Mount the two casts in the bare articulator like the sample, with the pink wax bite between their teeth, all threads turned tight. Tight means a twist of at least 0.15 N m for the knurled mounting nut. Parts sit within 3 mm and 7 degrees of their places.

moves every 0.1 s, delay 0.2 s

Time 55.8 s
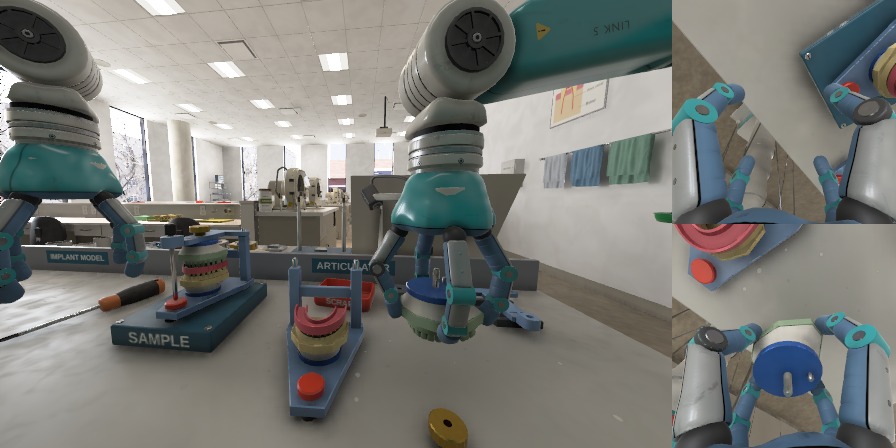C506 R522526301500600500600500492065t500464623i545500623m500542623r468500623e595459295 L429519308500600500490500599096t500555623i554500623m500446623r445500623e377448261

R461489518501466501500i475498495m498475494r524498491
R463493518501468501500i475498495m498475494r524498491
R467498516501471500500i475498495m498475494r524498491
R476508512500479500500i475498495m498475494r524498491
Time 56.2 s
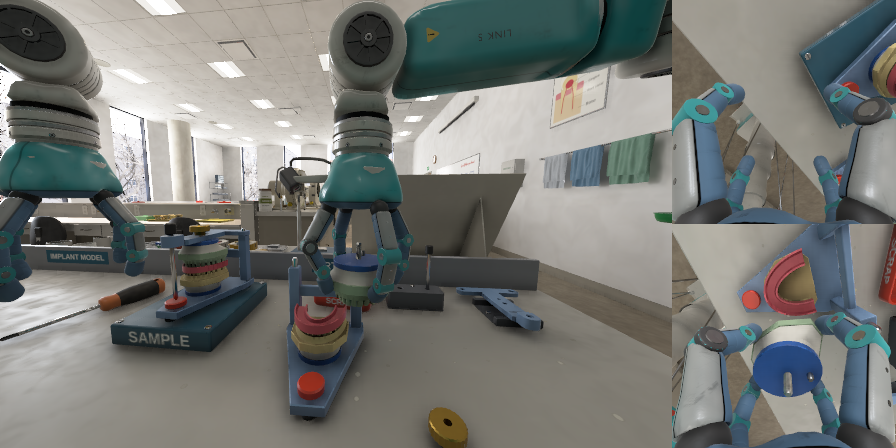C506 R505522309500600500591500542065t500464623i545500623m500542623r468500623e579460299 L429519308500600500490500599096t500555623i554500623m500446623r445500623e377448261

R486515507500487500500i475498495m498475494r524498491
R495511502i475498495m498475494r524498491
R499503500i475498495m498475494r524498491
R500499499501500501500i475498495m498475494r524498491
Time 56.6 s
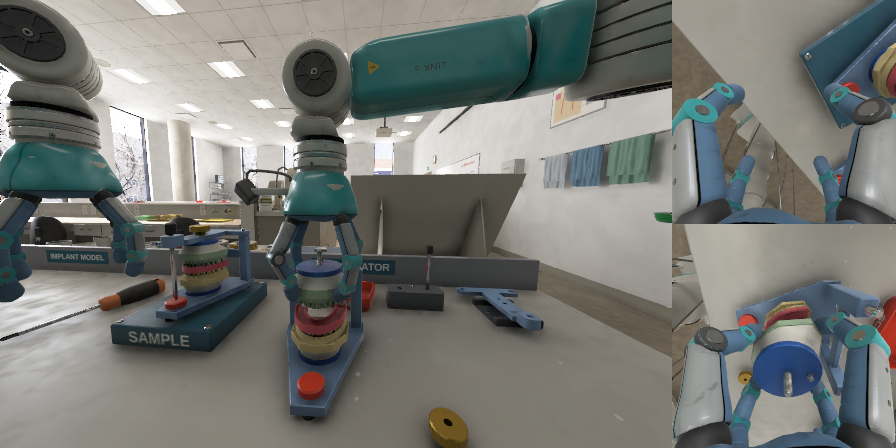C506 R496526313501600499576500565065t500464623i545500623m500542623r468500623e567465301 L429519308500600500490500599096t500555623i554500623m500446623r445500623e377448261

Ri475498495m498475494r524498491
Ri475498495m498475494r524498491
Ri475498495m498475494r524498491
R501501499i475497495m498475494r524498491
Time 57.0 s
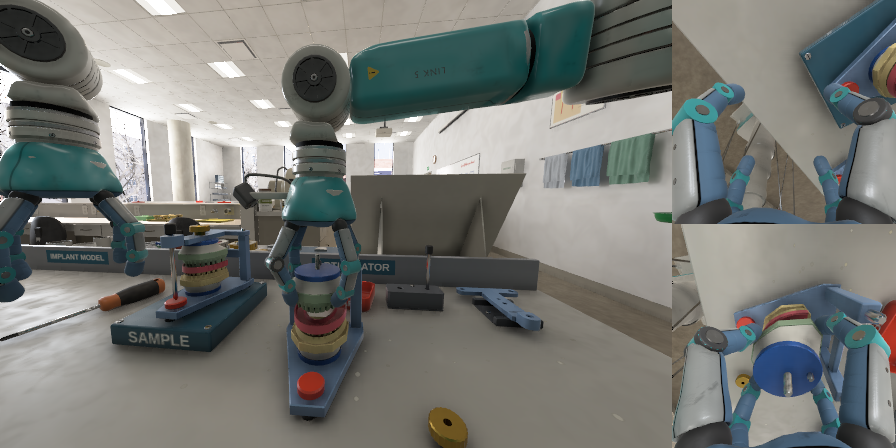C506 R496527314500600500576500565065t500464623i545500623m500542623r468500623e567465301 L429519308500600500490500599096t500555623i554500623m500446623r445500623e377448261

R502504500500499500500i475497495m497475494r524497491
R501505500i475497495m497475494r524497491
R500505500i475497495m497475494r524497491
R500504499i475497495m497475494r524497491
R500503499i475497495m497475494r524497491
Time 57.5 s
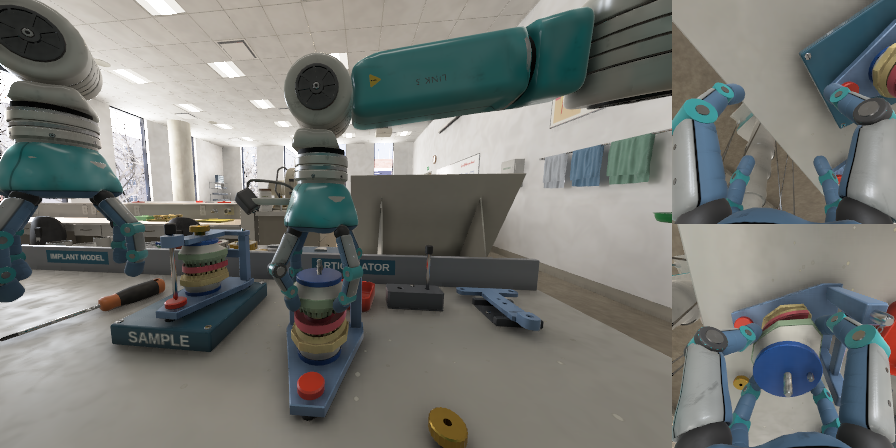C506 R496529314500600500576500566065t500464623i545500623m500542623r468500623e567466301 L429519308500600500490500599096t500555623i554500623m500446623r445500623e377448261

Ri475497495m497475494r524497491
Ri475497495m497475494r524497491
Ri475497495m497475494r524497491
Ri475497495m497475494r524497491
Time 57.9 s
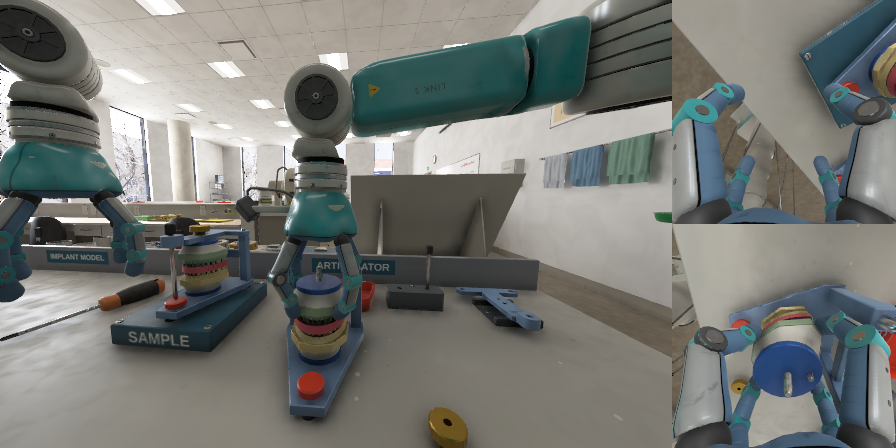C506 R496531314500600500575500566065t500464623i545500623m500542623r468500623e567468301 L429519308500600500490500599096t500555623i554500623m500446623r445500623e377448261

R500499499t500513496i481498497m498481496r519498494
Rt500504499i493499499m499493499r507499498
R500498499t500499500i501500500m500501500r499500500
Rt500498500i502500500m500502500r498500500
Rt500497500i503500500m500503500r497500500
Rt500496500i504500500m500504500r496500500
Rt500486500i511500500m500512500r482500500
Rt500486500m500510500
Ri505500500m500506500
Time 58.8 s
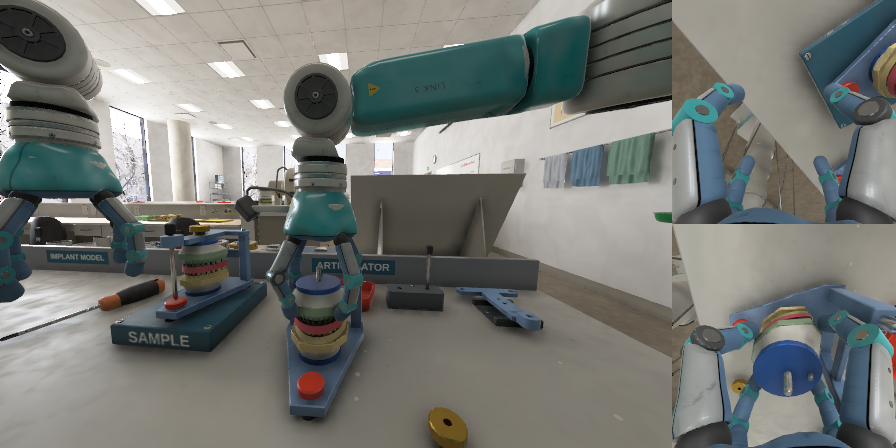C506 R496530314500600500575500566072t500461623i549500623m500546623r464500623e567467301 L429519308500600500490500599096t500555623i554500623m500446623r445500623e377448261

Ri499500500m500501500
Ri496500500m500499500r497500500
R500497499
R500494499
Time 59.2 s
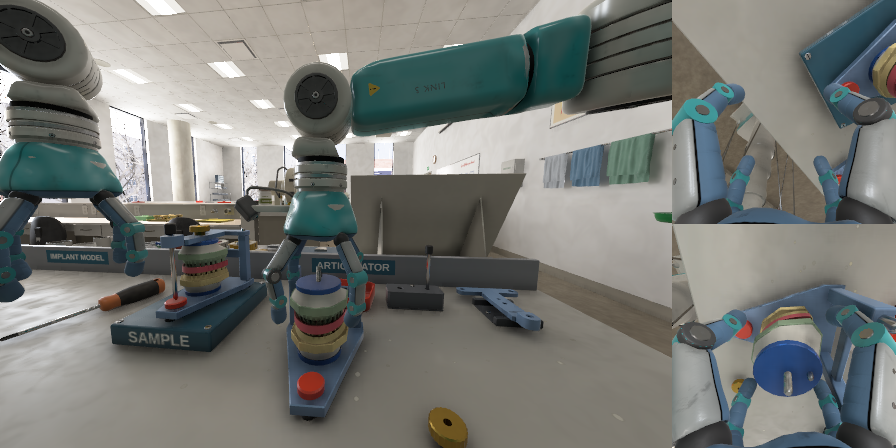C506 R496530314500600500575500566094t500448623i557500623m500555623r449500623e567467301 L429519308500600500490500599096t500555623i554500623m500446623r445500623e377448261

R500485499
R501476499t500504500i496500500m500496500r504500500
R504463501t500512500i488500500m500488500r512500500
R511456503i488500500m500488500
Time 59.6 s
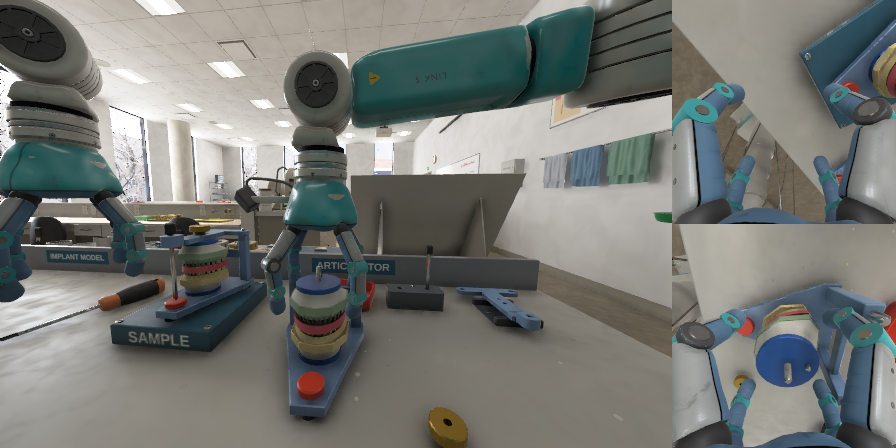C506 R496528314500600500576500566094t500447623i553500623m500554623r447500623e567466301 L429519308500600500490500599096t500555623i554500623m500446623r445500623e377448261

R530465511t500509500i488500500m500488500r512500500
R548481518500501499500i495500500m500495500r505500500
R559493523t500503500i495500500m500495500r505500500
R560498524500501500500t500501500e547500491
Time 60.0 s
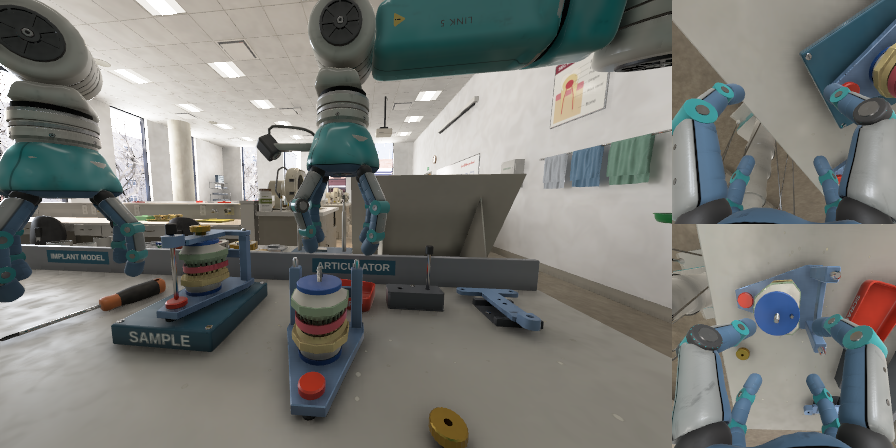C506 R505512318500600500576500565070t500458623i541500623m500542623r459500623e573459300 L429519308500600500490500599096t500555623i554500623m500446623r445500623e378448261

R559500523t500508499i488500498m500488498r512500498
R559501523500501500500t500502500i497500500m500497500r504500500
R559503523t500508499i489500498m500489498r510500498
R559504524500501499500t500498501i505500501m500504501r495500501
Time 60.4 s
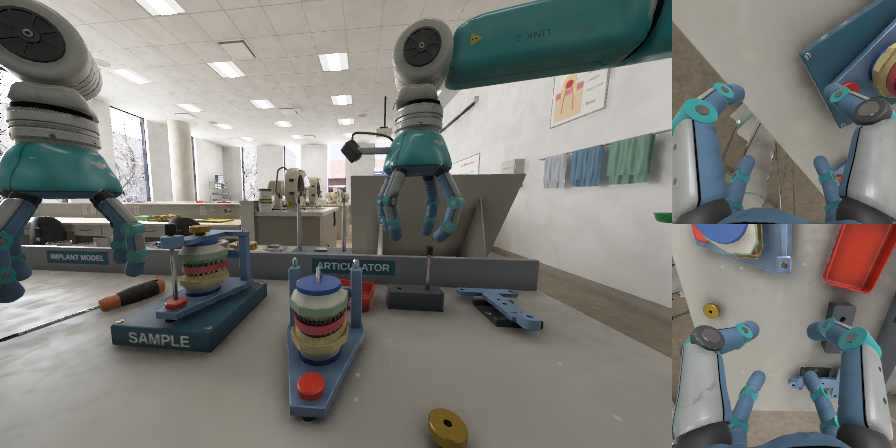C506 R528511326500600500577500564063t500461623i537500623m500537623r463500623e593459296 L429519308500600500490500599096t500555623i554500623m500446623r445500623e377448261

R558508523
R556514522501501500500i507500501
R552524520501501500500
R546532518500501500500
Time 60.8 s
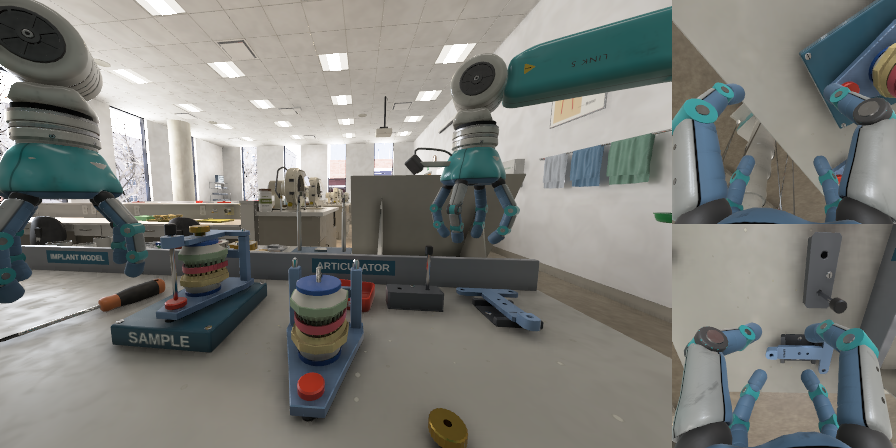C506 R556515338500600499577500563059t500463623i536500623m500535623r464500623e608462290 L429519308500600500490500599096t500555623i554500623m500446623r445500623e377448261

R532537513e510516496
R519535507e505514499
R508521502e502508500
R502507500
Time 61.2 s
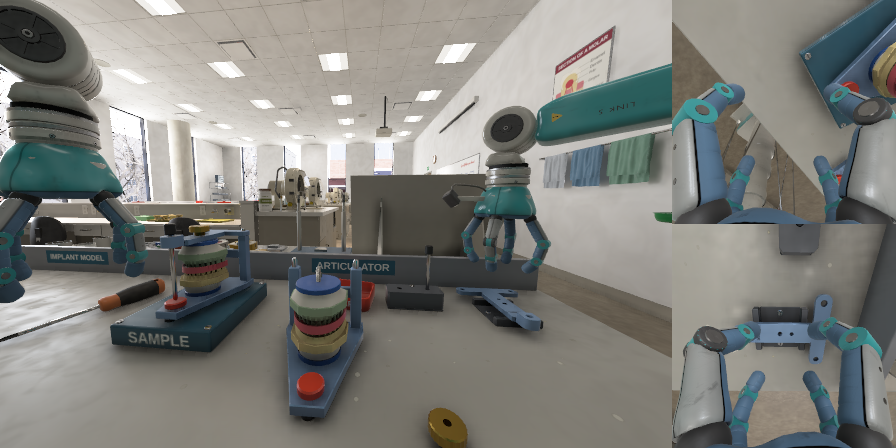C506 R572527344499600499578501562061t500462624i538500623m500537623r463500623e616469286 L429519308500600500490500599096t500555623i554500623m500446623r445500623e377448261

R499499499
hold
hold
hold
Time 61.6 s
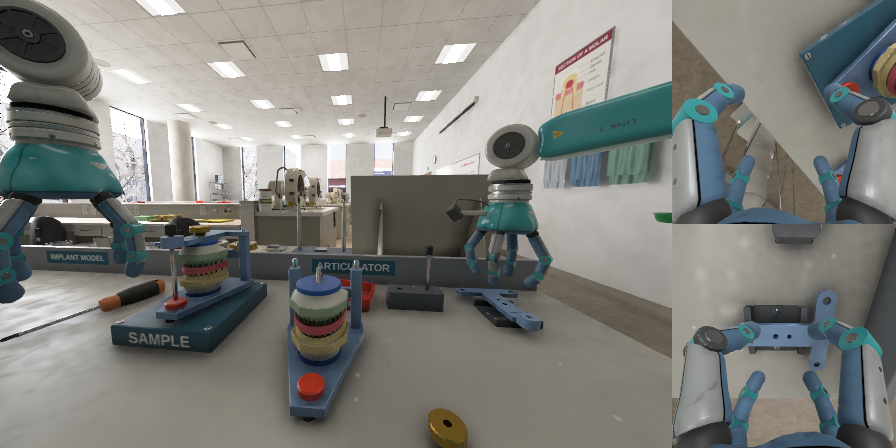C506 R575534345500600500578500562062t500462624i538500623m500537623r463500623e616471286 L429519308500600500490500599096t500555623i554500623m500446623r445500623e377448261

R502512498500501500500
R503525497
R503528497
R501520499
R500510499
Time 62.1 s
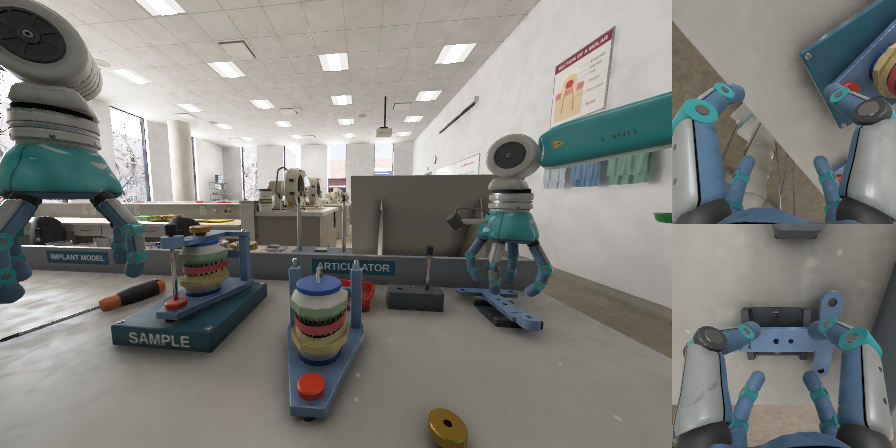C506 R575539345500600499579500562062t500462624i538500623m500537623r463500623e617474287 L429519308500600500490500599096t500555623i554500623m500446623r445500623e377448261

R500502499
hold
R500499499t500505500i496500500m500496500r505500500
Rt500506500i495500500m500495500
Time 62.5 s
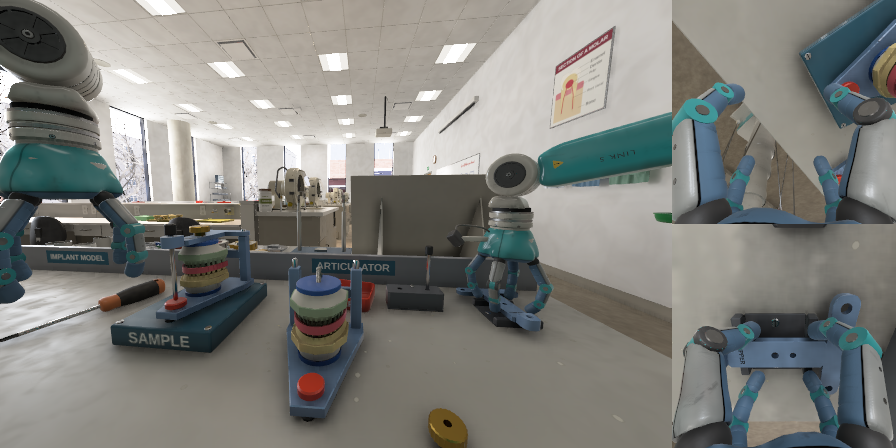C506 R575545344500600500579500562062t500462624i538500623m500537623r463500623e617476287 L429519308500600500490500599096t500555623i554500623m500446623r445500623e377448261

Rm500495500r506500500
Rt500506500i495500500m500495500r506500500
Rt500506500i495500500m500495500r506500500
Rt500506500i495500500m500495500r506500500
